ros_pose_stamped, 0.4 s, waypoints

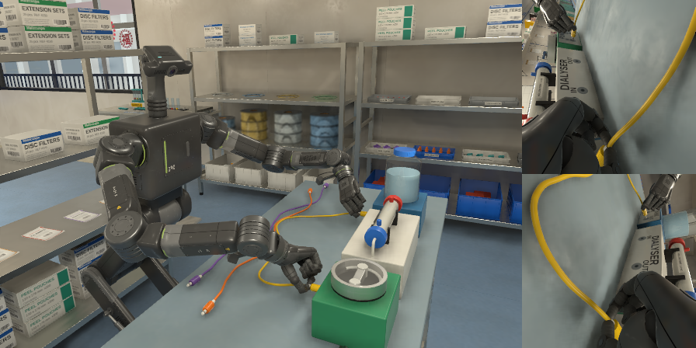R 653 -239 29, 55 -1 -84, 2 100 0, 0, tips 18 38 106, 19 52 108, 6 45 63, -10 43 57, -22 42 51. L 654 237 28, 61 3 -79, -6 100 0, 0, tips 18 -36 106, 19 -53 108, 6 -45 64, -10 -43 57, -22 -42 52. Base. Camera 940 -1023 590, -45 84 -31, 89 46 -3
right_pose: {position: {x: 0.6532, y: -0.2386, z: 0.0285}, orientation: {x: 0.009, y: 0.958, z: -0.001, w: 0.287}}
right_gripper: {position: 0.0000}
right_thumb: {thumb_x: 0.0182, thumb_y: 0.0377, thumb_z: 0.1063}
right_index: {index_x: 0.0190, index_y: 0.0522, index_z: 0.1081}
right_middle: {middle_x: 0.0065, middle_y: 0.0448, middle_z: 0.0635}
right_ring: {ring_x: -0.0100, ring_y: 0.0432, ring_z: 0.0566}
right_little: {little_x: -0.0221, little_y: 0.0420, little_z: 0.0511}
left_pose: {position: {x: 0.6543, y: 0.2373, z: 0.0275}, orientation: {x: -0.027, y: 0.946, z: 0.008, w: 0.322}}
left_gripper: {position: 0.0000}
left_thumb: {thumb_x: 0.0179, thumb_y: -0.0357, thumb_z: 0.1065}
left_index: {index_x: 0.0191, index_y: -0.0526, index_z: 0.1082}
left_middle: {middle_x: 0.0062, middle_y: -0.0447, middle_z: 0.0636}
left_ring: {ring_x: -0.0102, ring_y: -0.0431, ring_z: 0.0569}
left_little: {little_x: -0.0217, little_y: -0.0417, little_z: 0.0516}
base: {forward: 0.0000, left: 0.0000, turn_left: 0.000}

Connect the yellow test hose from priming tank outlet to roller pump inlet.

right_pose: {position: {x: 0.6609, y: -0.2381, z: 0.0284}, orientation: {x: 0.009, y: 0.958, z: -0.001, w: 0.287}}
right_thumb: {thumb_x: 0.0184, thumb_y: 0.0428, thumb_z: 0.1040}
right_index: {index_x: 0.0202, index_y: 0.0473, index_z: 0.1053}
right_middle: {middle_x: 0.0065, middle_y: 0.0448, middle_z: 0.0636}
right_ring: {ring_x: -0.0100, ring_y: 0.0433, ring_z: 0.0567}
right_little: {little_x: -0.0217, little_y: 0.0420, little_z: 0.0511}
left_pose: {position: {x: 0.6609, y: 0.2373, z: 0.0272}, orientation: {x: -0.027, y: 0.945, z: 0.005, w: 0.326}}
left_gripper: {position: 0.0003}
left_thumb: {thumb_x: 0.0180, thumb_y: -0.0408, thumb_z: 0.1042}
left_index: {index_x: 0.0200, index_y: -0.0470, index_z: 0.1050}
left_middle: {middle_x: 0.0061, middle_y: -0.0446, middle_z: 0.0630}
left_ring: {ring_x: -0.0103, ring_y: -0.0431, ring_z: 0.0568}
left_little: {little_x: -0.0212, little_y: -0.0408, little_z: 0.0515}
